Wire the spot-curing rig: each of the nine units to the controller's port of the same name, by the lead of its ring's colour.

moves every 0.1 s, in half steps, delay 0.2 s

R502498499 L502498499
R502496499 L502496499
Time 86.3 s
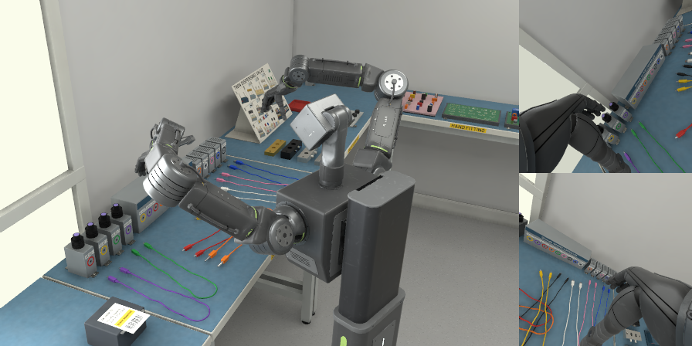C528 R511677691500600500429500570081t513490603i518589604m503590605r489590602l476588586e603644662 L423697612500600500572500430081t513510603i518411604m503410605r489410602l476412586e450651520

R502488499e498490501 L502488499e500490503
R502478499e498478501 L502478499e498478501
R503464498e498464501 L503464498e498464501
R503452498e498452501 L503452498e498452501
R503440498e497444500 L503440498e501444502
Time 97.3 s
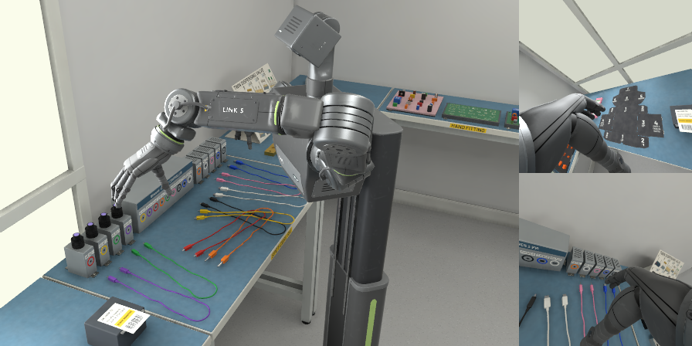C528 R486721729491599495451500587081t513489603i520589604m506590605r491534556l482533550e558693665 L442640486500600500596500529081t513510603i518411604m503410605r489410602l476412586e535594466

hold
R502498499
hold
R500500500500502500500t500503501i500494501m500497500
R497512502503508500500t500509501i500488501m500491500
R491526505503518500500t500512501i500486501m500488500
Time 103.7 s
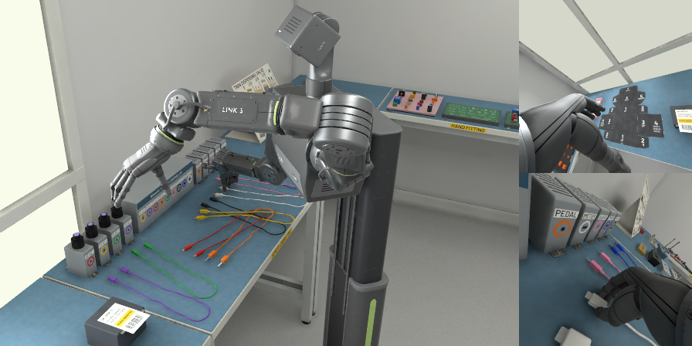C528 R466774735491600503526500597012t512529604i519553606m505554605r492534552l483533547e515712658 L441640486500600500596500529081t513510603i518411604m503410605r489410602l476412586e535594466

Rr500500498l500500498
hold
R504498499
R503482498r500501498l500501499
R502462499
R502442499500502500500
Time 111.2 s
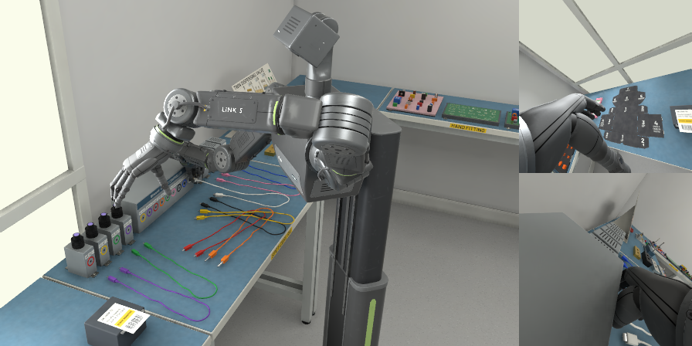C528 R434763732495600505545497589015t506529603i521556606m505557606r491536547l481535542e478702655 L441640486500600500596500529081t513510603i518411604m503410605r489410602l476412586e535594466

Rt504488500i499506499m500507499l501498502
Rt505490501i499503500m500504500r500498505l500499503
Rm501500500r500499504l501498504
R504496499t503499501m501497500l501499505
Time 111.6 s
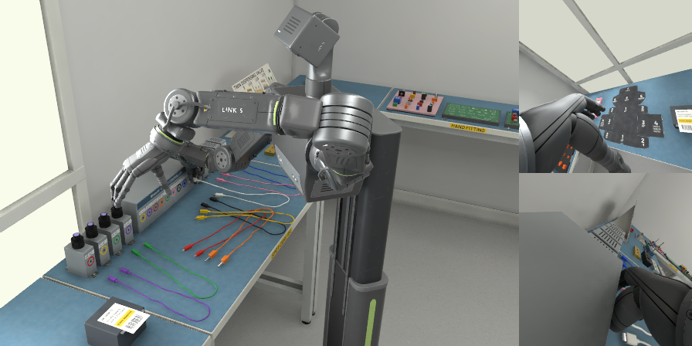C528 R435763732495600505545498589028t509521604i520561605m505563605r491535548l482534544e478702655 L441640486500600500596500529081t513510603i518411604m503410605r489410602l476412586e535594466

R515486493r500500502
R527474486i500500499
R548468478r500500502
R562468470500500503500l500500501e530542431
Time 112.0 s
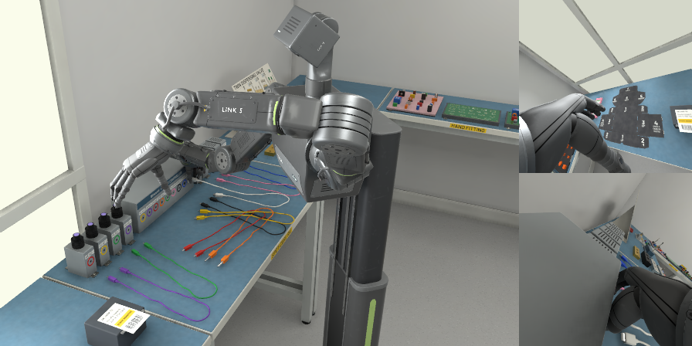C528 R435762732495600505545498589030t512518605i520561606m506561606r491534552l482532549e478703655 L441640486500600500596500529081t513510603i518411604m503410605r489410602l476412586e535594466

R579478465498500504500r500500502e524540416
R586486461498500504500e524536413
R580496466e526530429
R565498473498500501500r500500501
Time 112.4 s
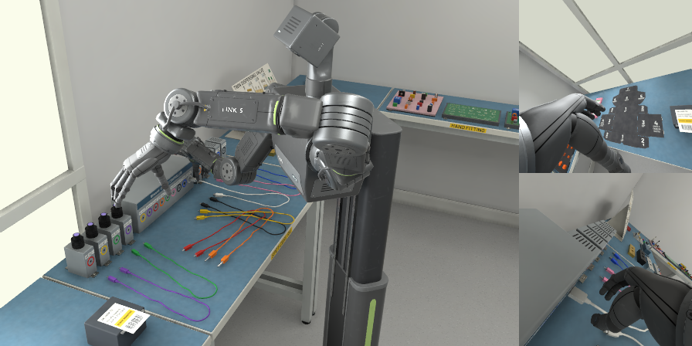C528 R444758728493600505545499589030t512518605i520561605m506561606r491534554l482532550e483709646 L441640486500600500596500529081t513510603i518411604m503410605r489410602l476412586e535594466

R542500483
R524500489
R512500496
hold
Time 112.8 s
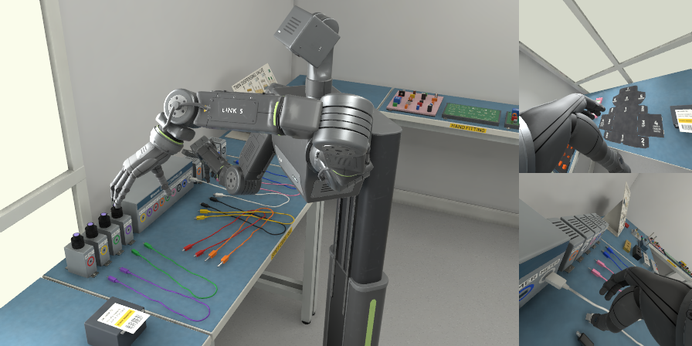C528 R454757724492600504545500589030t512518605i520561605m506561606r491534555l482532550e487713636 L441641486500600500596500529081t513510603i518411604m503410605r489410602l476412586e535594466

hold
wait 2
R485500509
R465500517501498502500
R445500527501496502500
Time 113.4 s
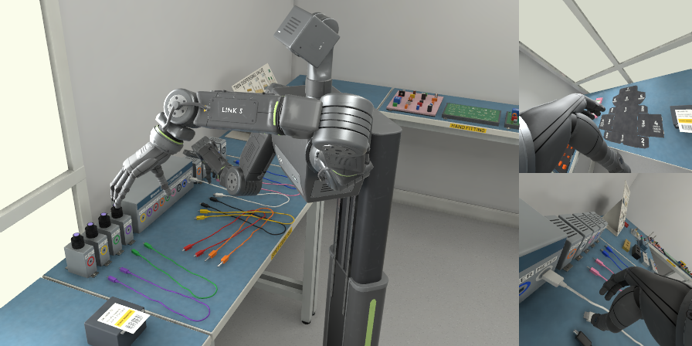C528 R455757723492600504545500589030t512518605i520561605m506561606r491534556l482532550e488713636 L441641486500600500596500529081t513510603i518411604m503410605r489410602l476412586e535594466

R436500532501494502500
R433502531
R438506530500494500500
R448514525
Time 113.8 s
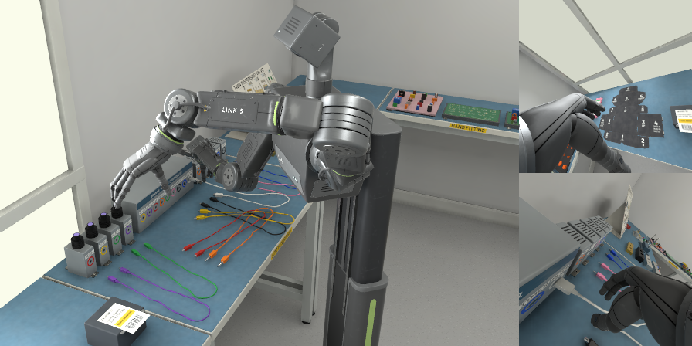C528 R448758726492600504544500590030t512518605i520561605m506561606r491534556l482532550e484711640 L441641486500600500596500529081t513510603i518411604m503410605r489410602l476412586e535594466

R459518519
R471524515
R479524511
R486518508
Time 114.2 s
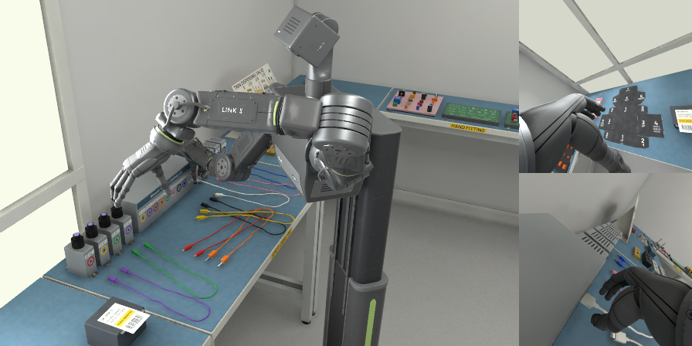C528 R439760731492600504542500591030t512518605i520561605m506561606r491534556l482532550e478706647 L441640486500600500596500529081t513510603i518411604m503410605r489410602l476412586e535594466

R492510503
hold
Rt500503500i500498501m500497500
Rt500506500i500496501m500494500
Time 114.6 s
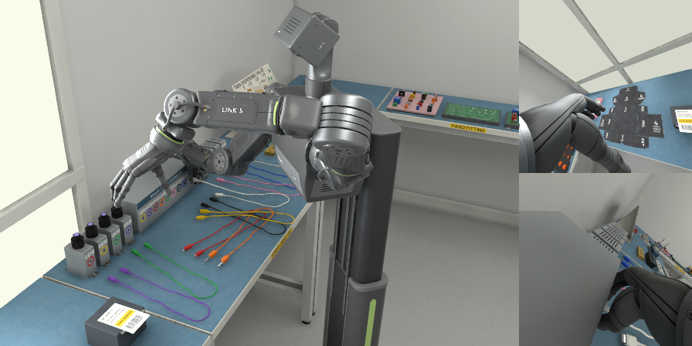C528 R435763732492600504541500591030t512518605i520561605m506561606r491534556l482532550e477703651 L441640486500600500596500529081t513510603i518411604m503410605r489410602l476412586e535594466

Ri500495500
Rt500505500i500493500m500494500
Rt500505500i500493500m500496500
Rt500505500i500494500m500500499
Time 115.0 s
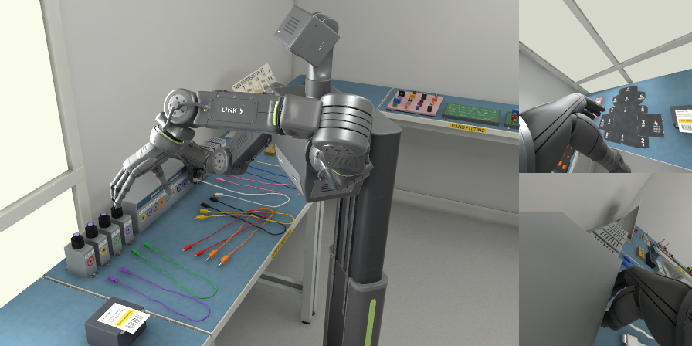C528 R435763732492600504541500591021t512523605i520557606m506556606r491534556l482532550e477703651 L441640486500600500596500529081t513510603i518411604m503410605r489410602l476412586e535594466

Rt500505499i500498499
Rt502518493i498489496m499489496r500500499l500501499
Rt505534481i496480491m499481491r500500497l501501498
Rt508543469i495472486m498475486
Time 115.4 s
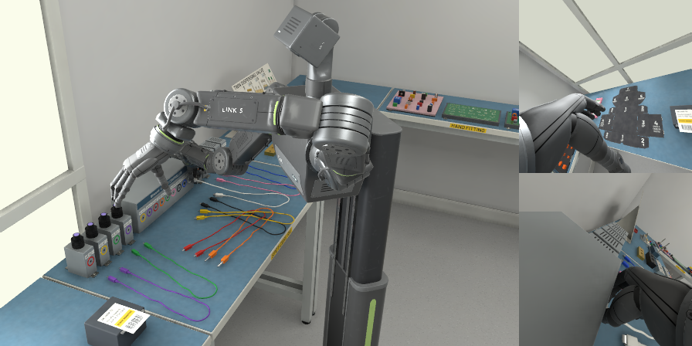C528 R435763732492600504541500591015t513526605i521553606m506554605r491534556l482532550e477703651 L441640486500600500596500529081t513510603i518411604m503410605r489410602l476412586e535594466

Rr500500498l501500498
Rr500500498l500500498
Rr500500498l500500498
Rr500500498l500500498
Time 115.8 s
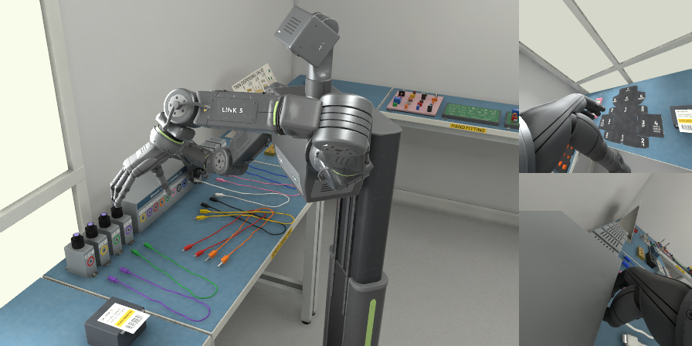C528 R435763732492600504541500591010t513529604i519552605m507552605r491534553l483533548e477703651 L441640486500600500596500529081t513510603i518411604m503410605r489410602l476412586e535594466

hold
Ri496474486r500500498l500501498
hold
hold
Rt507542470r500501498l500501499
hold
R502496499
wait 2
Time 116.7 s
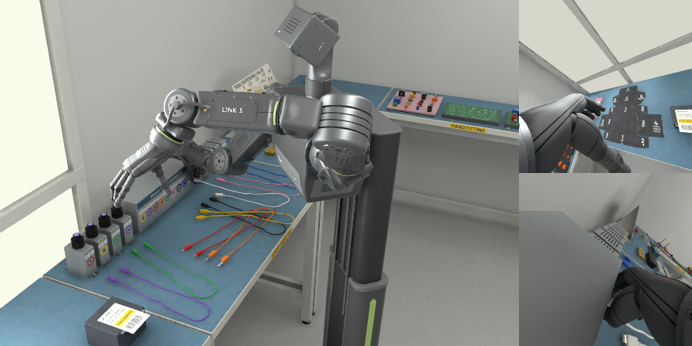C528 R435763732492600504541500591010t513529604i520552605m506552605r492535548l482535543e477703651 L441640486500600500596500529081t513510603i518411604m503410605r489410602l476412586e535594466

R499496498
R496496498
R492496499
R489496499
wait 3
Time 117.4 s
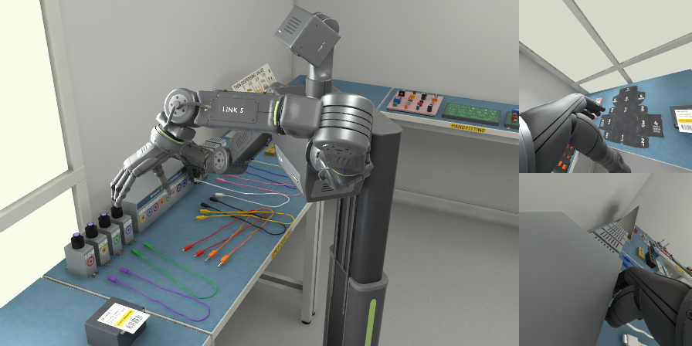C528 R435763732492600504542500591010t512529604i519552605m506552605r492535548l482535543e476703652 L442640486500600500596500529081t513510603i518411604m503410605r489410602l476412586e535594466

hold
R490498497
R490500497
R485500497
R482500496
R479500496
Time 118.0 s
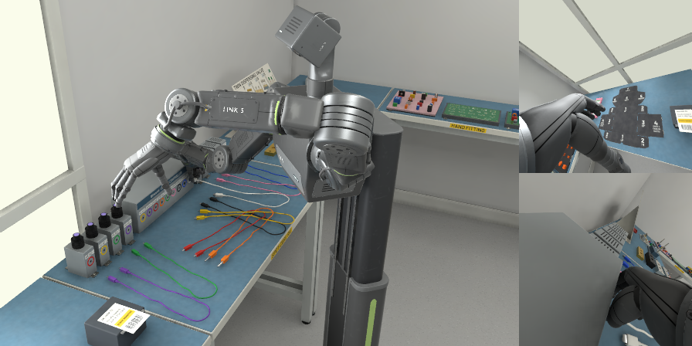C528 R435763732493600504542499591010t511529604i519552606m506552605r492535548l482535543e476702652 L442640486500600500596500529081t513510603i518411604m503410605r489410602l476412586e535594466

R478498497500498503500
R476500498
R476500498
R475500497
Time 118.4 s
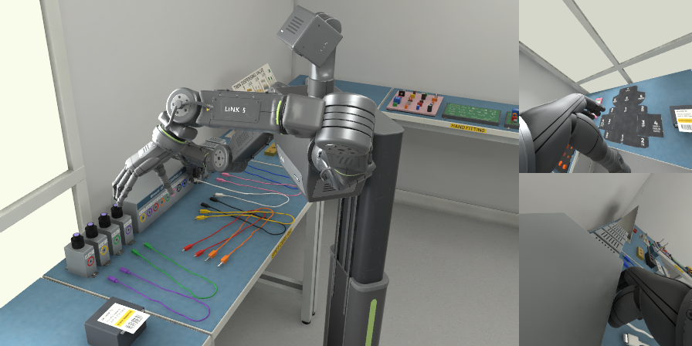C528 R434763732493600504542499591010t511530603i519553606m505553605r492535548l482535543e475702653 L442640486500600500596500529081t513510603i518411604m503410605r489410602l476412586e535594466

R475500494
R478498494
R479496496
R480496497
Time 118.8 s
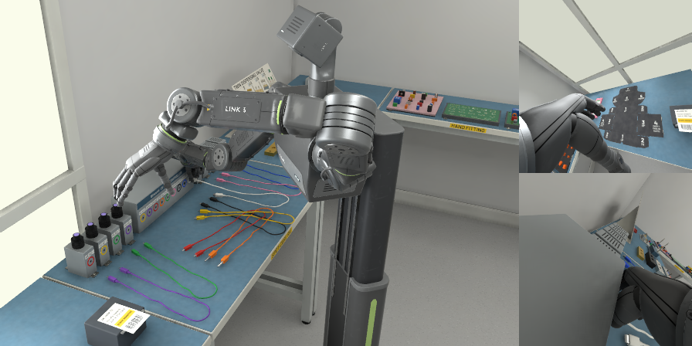C528 R434763732493600504542499591010t508531603i519553606m505554605r492535548l482535543e475701653 L443640487500600500596500529081t513510603i518411604m503410605r489410602l476412586e535594466

R483498498
R489498496
R495498494
R498498494
R499498496
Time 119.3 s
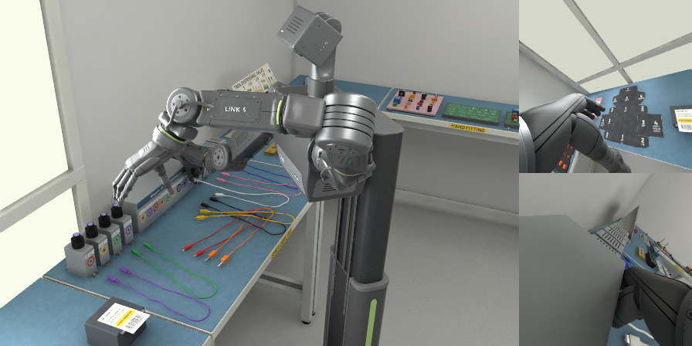C528 R434763732492600504542500591010t508531603i519553606m505554605r492535548l482535543e475701653 L442640486500600500596500529081t513510603i518411604m503410605r489410602l476412586e535594466

R500498497
R503498498
hold
hold
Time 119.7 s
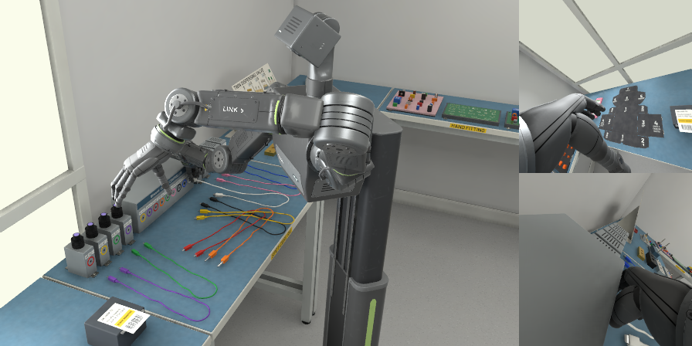C528 R434763732492600504542500591010t510531603i520553606m506553605r492535548l482535543e475702652 L442640486500600500596500529081t513510603i518411604m503410605r489410602l476412586e535594466

hold
hold
Rt507534480i497479491m498481490r500501500
Rt502513496i499493498m499493498
Rt499500500i499501500m499500500r500499500
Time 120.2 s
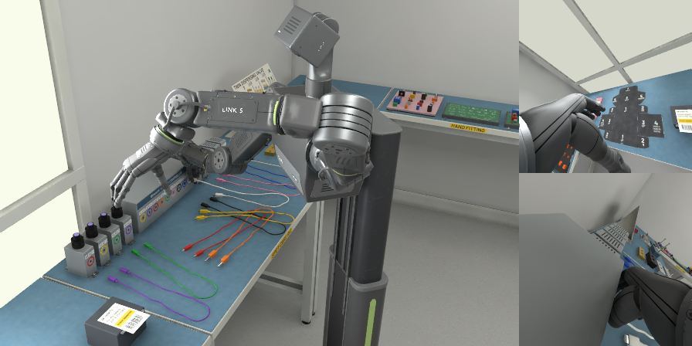C528 R434763732492600504542500591010t510530603i520553606m506553605r492535548l482535543e476703652 L441640486500600500596500529081t513510603i518411604m503410605r489410602l476412586e535594466

Rt499499499i498502500m498501500r500499500
Rt500499499i499502499m499502499
R502498499t500499500i499502500m499502500
Rt500494500i499505500m499505500r500500501l500499501
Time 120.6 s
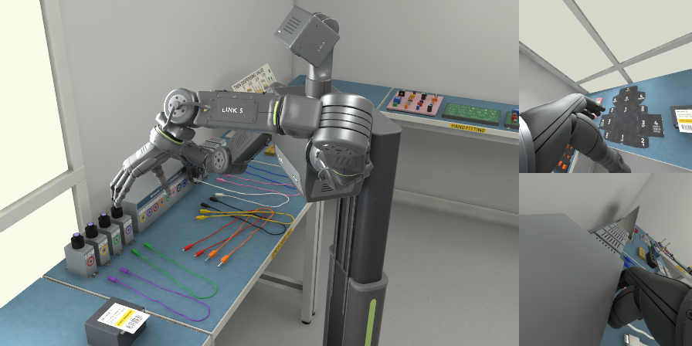C528 R434763732492600504541500591015t510528603i520556606m507555606r492534548l482535543e476703652 L441640486500600500596500529081t513510603i518411604m503410605r489410602l476412586e535594466

Rt501491501i500507500m500508500r500499502l500499503
Rt502492501i500504500m500505500r500499505
Ri500501500m500501500r500500504l501498503
R504496499i500499500m500498500r500500502l501498503
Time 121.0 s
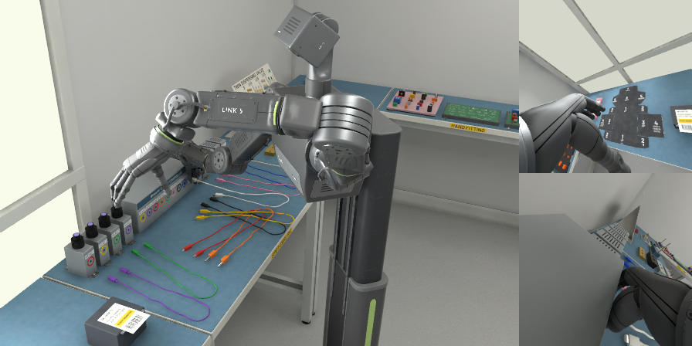C528 R434763732492600504541500591028t511521604i520562606m506562606r492534549l482534545e476703652 L441640486500600500596500529081t513510603i518411604m503410605r489410602l476412586e535594466

R515484493t501499500r500500502
R529474488i500499500
R548466478r500500502l500500501
R565468470
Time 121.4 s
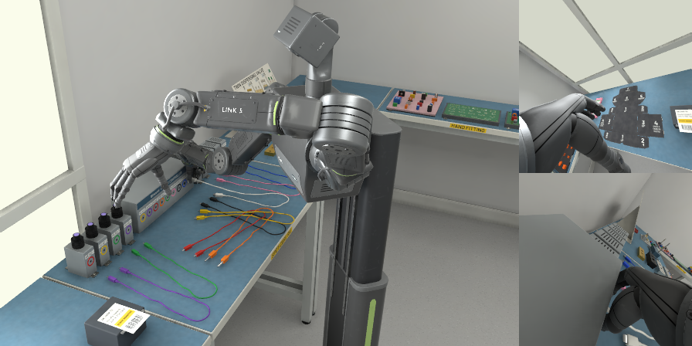C528 R435762732492600504541500591031t512518604i520561606m506561606r492533553l482532548e476703651 L441640486500600500596500529081t513510603i518411604m503410605r489410602l476412586e535594466

R580476463r500500501
R586486461r500500501l500501501
R579494465
R562498472
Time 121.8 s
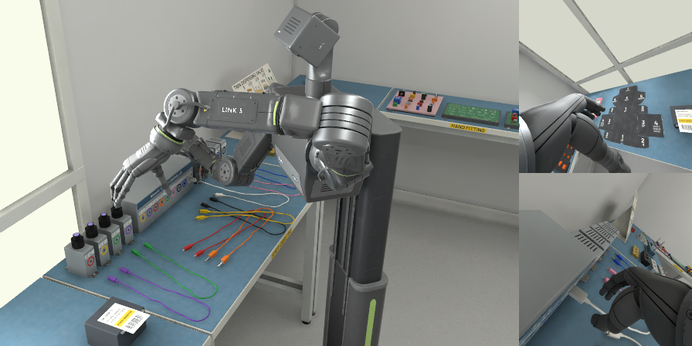C528 R444758728491600504541500591030t512518604i520561606m506561606r492533555l482532549e481709643 L441640486500600500596500529081t513510603i518411604m503410605r489410602l476412586e535594466

R541498484
R523498490
hold
hold
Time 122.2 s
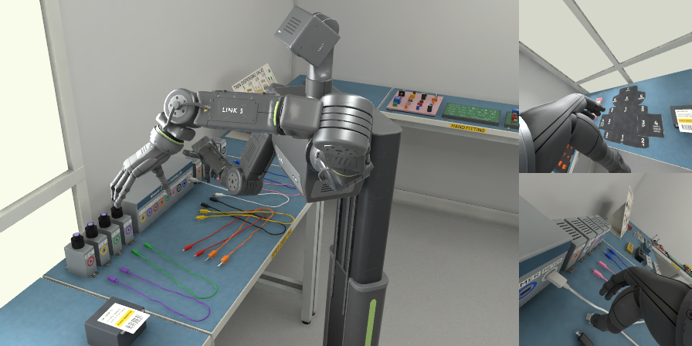C528 R454757723491600504541500591030t512518604i520561606m506561606r492533555l482533550e488713636 L441640486500600500596500529081t513510603i518411604m503410605r489410602l476412586e535594466

hold
R503500500
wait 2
R503498500
Rt500502500i500497500m500497500
R508492501500494500500t500505499i500496499m500497499
R514490502500488500500t501516496i499491498m499492497r500501498l500500498
R520490503500482500500t500502500i500498500m500498500r500501500l501500500
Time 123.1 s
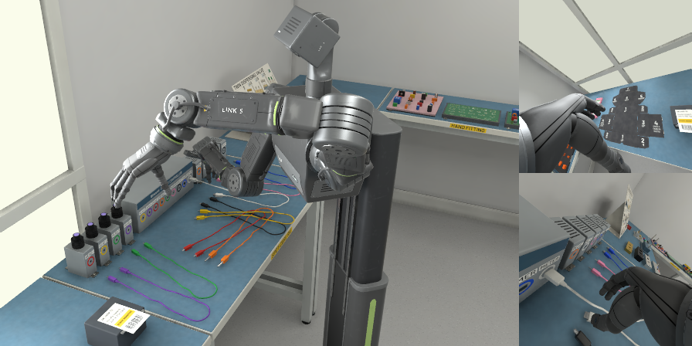C528 R454757723492600504541500591029t512518604i520560606m506560606r492533555l482533550e489714635 L441640486500600500596500529081t513510603i518411604m503410605r489410602l476412586e535594466

R522494503500476500500t500496501i501502501m500502501r500500501l500500501
R522502503500478500500i501504501l500500501
R520508503500480500500
hold
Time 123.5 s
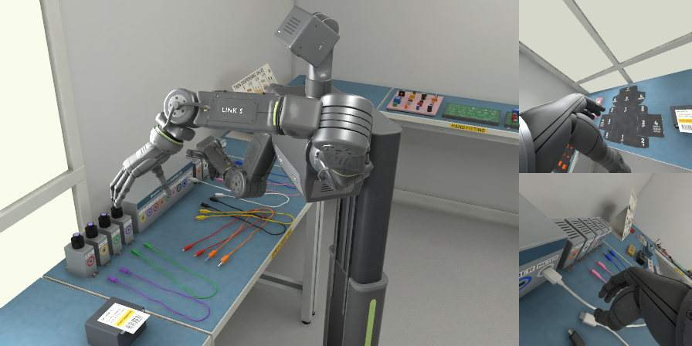C528 R457756723491600503534500594020t513524604i520556605m505556605r492534555l482533550e492715635 L441641486500600500596500529081t513510603i518411604m503410605r489410602l476412586e535594466

R507506502
R503502500
hold
hold
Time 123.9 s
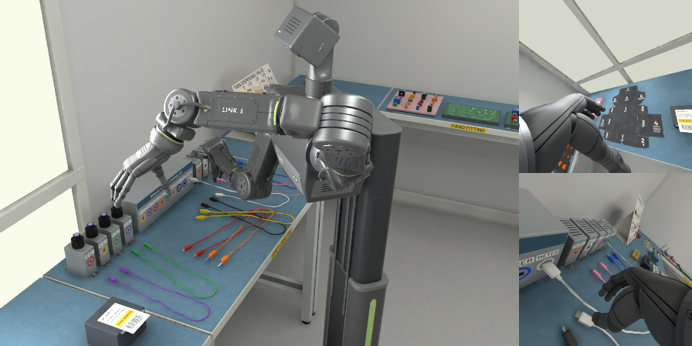C528 R459757724491600503526500597025t513521604i520558606m505558605r492534556l482533550e496716635 L441640486500600500596500529081t513510603i518411604m503410605r489410602l476412586e535594466

hold
hold
R503500500
hold
R501502502
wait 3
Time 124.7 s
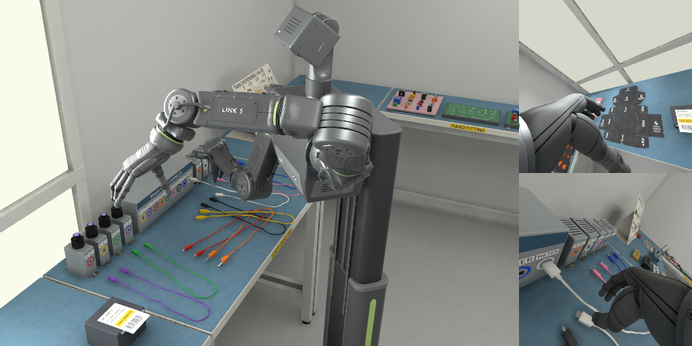C528 R459757724491600502526500597025t513521604i520558606m505558605r492534556l482533550e496716635 L441640486500600500596500529081t513510603i518411604m503410605r489410602l476412586e535594466

R502498499 B500499499
B501491494
B503477486
B504462478
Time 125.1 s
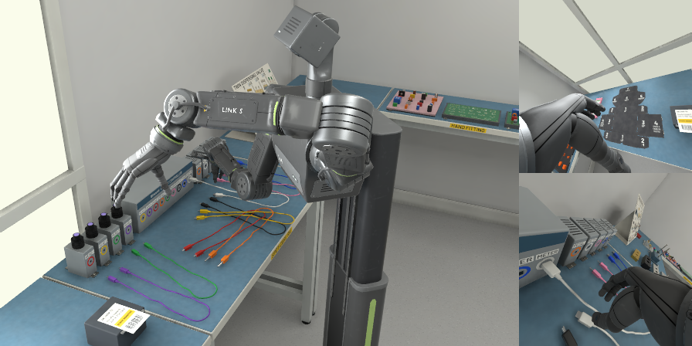C528 R459757724491600503526500597025t513521604i520558606m505558605r492534556l482533550e496716635 L441641486500600500596500529081t513510603i518411604m503410605r489410602l476412586e535594466

B504455473
B504457474
B504468480
B502484490
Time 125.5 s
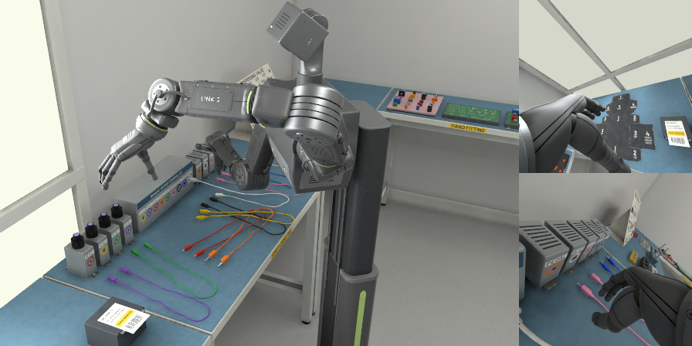C528 R462758744492600503532500595025t513521604i520558606m505558605r492534556l482533550e494716650 L429641508500600500597500523081t513510603i518411604m503410605r489410602l476412586e523594479

hold
hold
hold
hold
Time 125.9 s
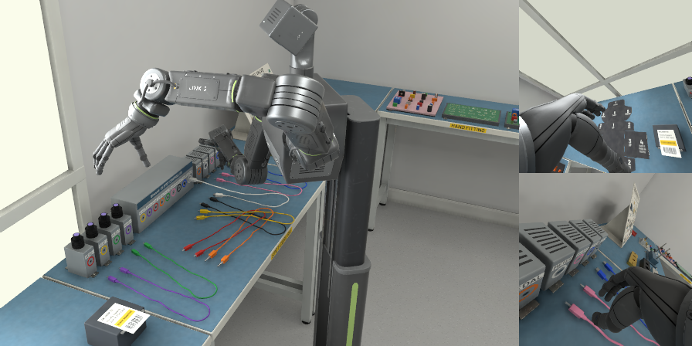C528 R465757752492600503534500594025t513520604i520558606m505558605r492534556l482533550e493716659 L425640517500600500598500520081t513510603i518411604m503410605r489410602l476412586e517595487

hold
hold
hold
hold
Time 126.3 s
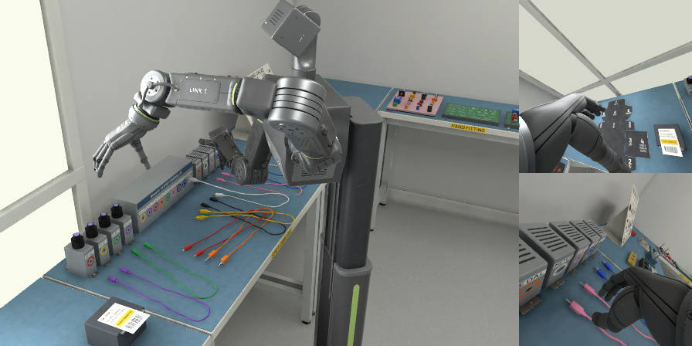C528 R464758752492600503534500594025t513521604i520558606m505558605r492534556l482533550e493716659 L425640517500600500598500520081t513510603i518411604m503410605r489410602l476412586e516594488

hold
hold
hold
hold
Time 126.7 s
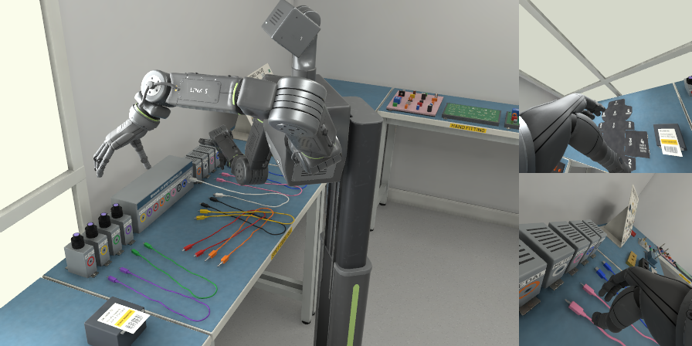C528 R465757751492600503534500594025t513520604i520558606m505558605r492534556l482533550e493716659 L425641516500600500598500520081t513510603i518411604m503410605r489410602l476412586e517594488

hold
hold
hold
hold
